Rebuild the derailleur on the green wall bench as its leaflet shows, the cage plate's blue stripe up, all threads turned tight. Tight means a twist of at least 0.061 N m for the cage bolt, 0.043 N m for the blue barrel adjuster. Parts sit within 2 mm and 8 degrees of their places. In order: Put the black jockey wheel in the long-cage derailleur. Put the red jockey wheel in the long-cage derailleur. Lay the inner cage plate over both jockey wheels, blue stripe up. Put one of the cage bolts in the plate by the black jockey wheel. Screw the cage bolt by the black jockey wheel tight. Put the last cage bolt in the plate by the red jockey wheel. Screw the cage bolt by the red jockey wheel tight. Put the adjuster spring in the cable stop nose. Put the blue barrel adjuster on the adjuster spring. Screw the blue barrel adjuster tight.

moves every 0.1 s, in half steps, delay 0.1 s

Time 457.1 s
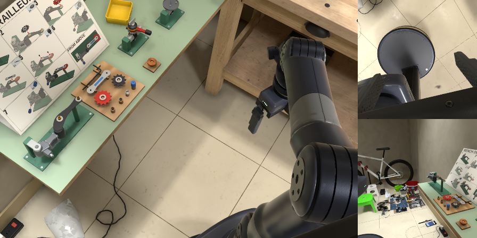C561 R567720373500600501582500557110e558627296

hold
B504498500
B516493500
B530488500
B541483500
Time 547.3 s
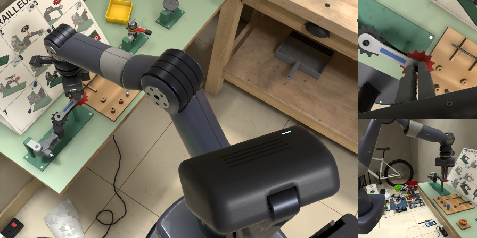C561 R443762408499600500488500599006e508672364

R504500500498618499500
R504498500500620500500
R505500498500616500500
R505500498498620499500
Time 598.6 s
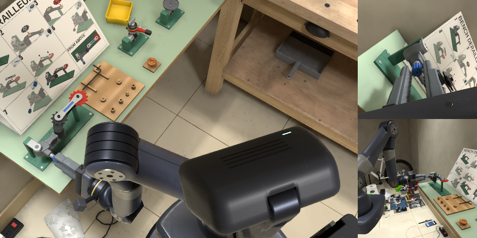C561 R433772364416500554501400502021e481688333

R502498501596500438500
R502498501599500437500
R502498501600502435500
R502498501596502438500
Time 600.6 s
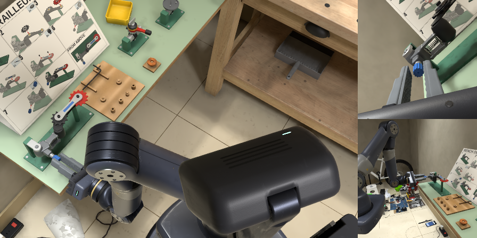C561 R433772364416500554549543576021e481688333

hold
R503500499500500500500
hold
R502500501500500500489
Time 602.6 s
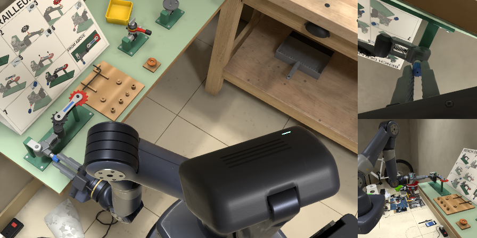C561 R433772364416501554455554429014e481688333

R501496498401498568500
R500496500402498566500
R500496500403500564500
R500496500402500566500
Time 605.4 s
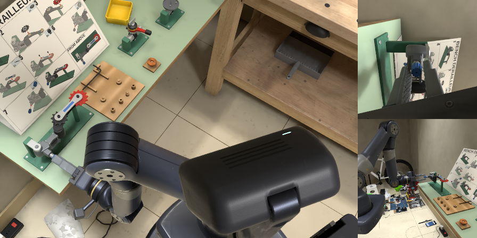C561 R433772364416500554479408466021e481688333

R502500501600502435500
R501498498598500434500
R502498501597500436500
R502498501597500436500
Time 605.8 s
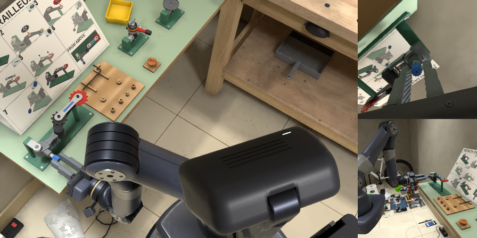C561 R433772364416500554448473419021e481688333

R502498501597500436500
R503498499597500436500
R502500501597500436500
R502500501599500437500
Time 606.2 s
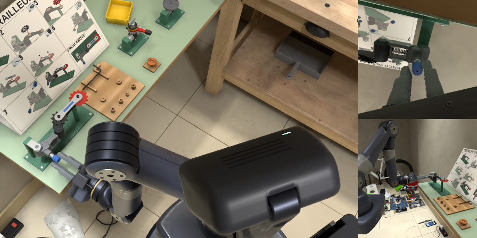C561 R433772364416500554456558431021e481687333

R502500501596500438500
R502498501597502436500
R502498501597502436500
R500498500597500436500
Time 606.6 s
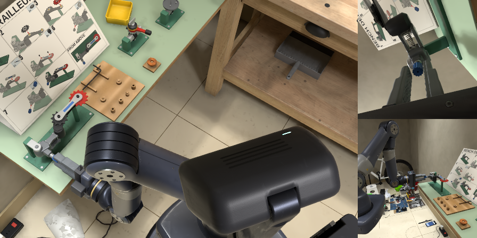C561 R433772364416500554496600495021e481688333

R502500501597500436500
R503500499597500436500
R503498499597500436500
R502498501590500441500
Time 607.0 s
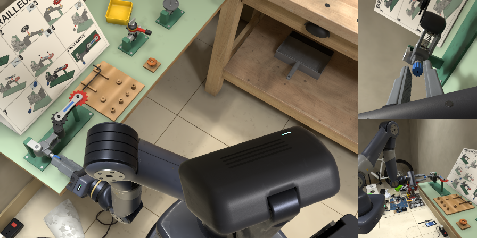C561 R433772364416500554543560567021e481688333

R502498501558500463500
R502500501521500486500
hold
R502498501
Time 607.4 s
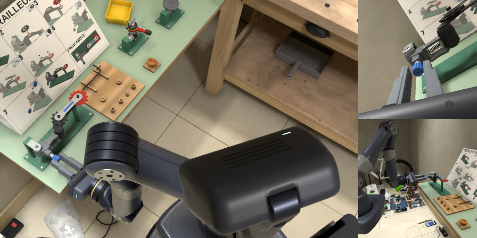C561 R433772364416500554551533580021e481688333

R502498501500500500489
hold
hold
hold
R501498498493500505495
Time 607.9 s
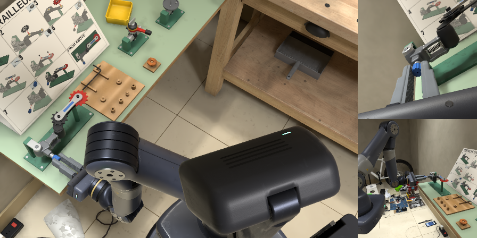C561 R433772364416500554551533580014e481688333

R501498498461500527500
R501498498427500549500
R501498498410500559500
R501498498407498562500
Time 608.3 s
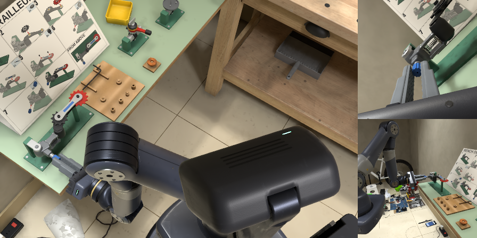C561 R433772364416500554538570560014e481688333

R501498498408498563500
R501498498407498562500
R501498498406498563500
R501498498406498563500
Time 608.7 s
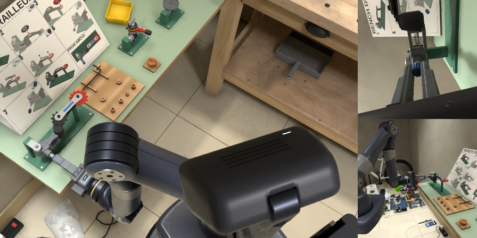C561 R433772365416500554503600505014e481688333

R501498498406498563500
R501498498409498561500
R501496498406498563500
R501496498408498563500
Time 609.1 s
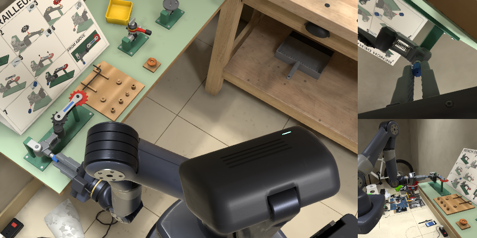C561 R433772365416500554462571441014e481688333

R501496498406500563500
R501496498408500563500
R501496498409498561500
R503496499408498563500
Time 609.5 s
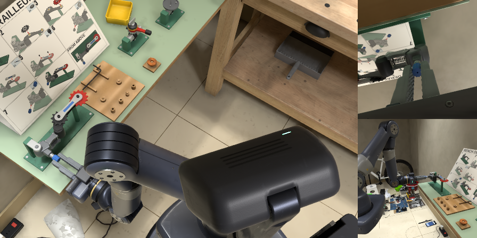C561 R433772364416500554446484417014e481688333

R502496501408500563500
R502496501408500563500
R502496501408500563500
R502496501408500563500
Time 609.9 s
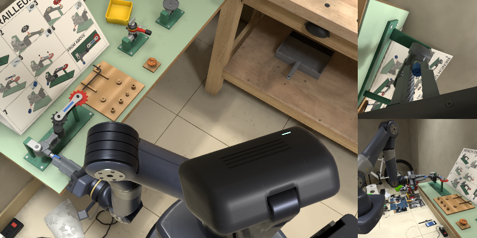C561 R433772364416500554466422448014e481688333

R502496501408500563500
R502498501408500563500
R502498501409500561500
R502498501408500563500
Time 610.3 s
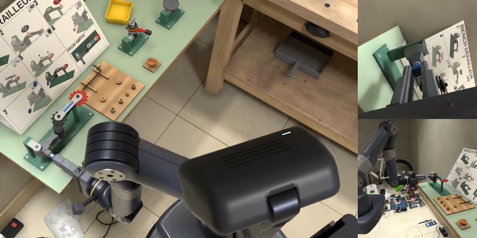C561 R433772364416500554514404522014e481688333

R502498501408500563500
R502498501413500558500
R502498501447500536500
hold
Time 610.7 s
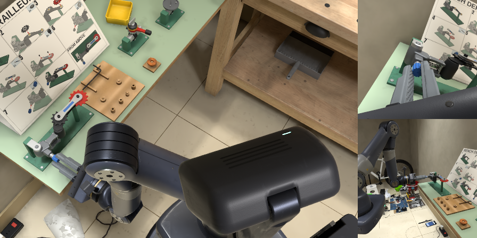C561 R433772364416500554547449572014e481688333

R502498501496500503500
hold
hold
R502498501500500500510
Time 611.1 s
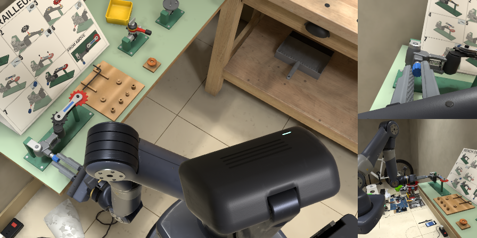C561 R433772364416500554548452574014e481688333

hold
R503500499
hold
R504500497
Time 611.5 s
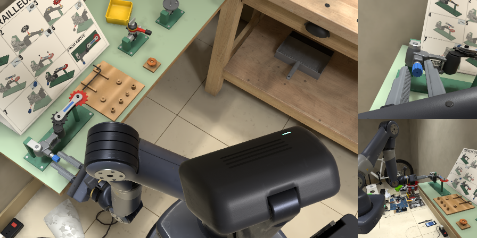C561 R433772364416500554548452574024e481688333

R515498492
R530498482
R539498478
R541500474
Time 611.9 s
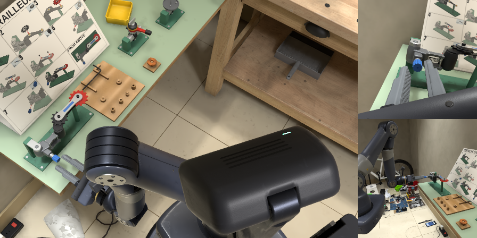C561 R437772362416500554547452574024e481688331

R534500479
R523498487
R512498495
hold
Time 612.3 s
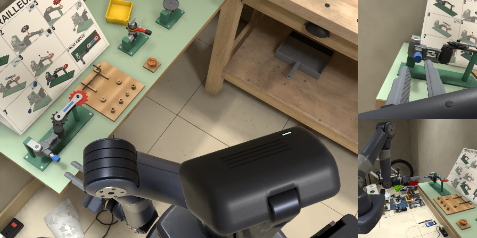C561 R443772358416500554548452574024e481689325

hold
hold
hold
hold
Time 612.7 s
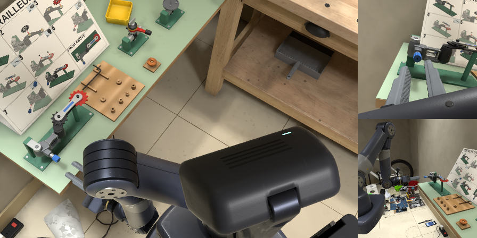C561 R444772358416500554548452574024e481689325

hold
hold
hold
hold
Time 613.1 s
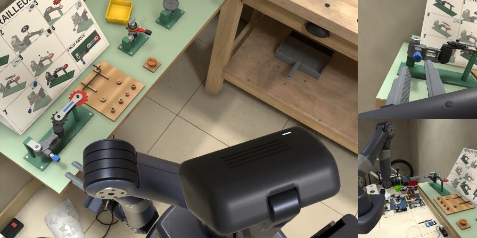C561 R443772358416500554548452574024e481689325

done
